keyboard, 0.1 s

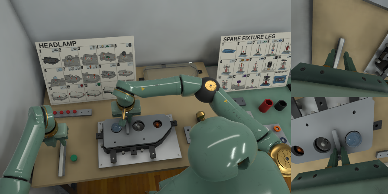R -48 823 451, -1 100 0, -99 -1 -14, 11. L -318 839 348, 0 100 -1, 99 0 16, 28. Base. Camera 902, 3 82 57, 100 -4 0

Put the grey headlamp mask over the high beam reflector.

R> x11 L> a1 f6
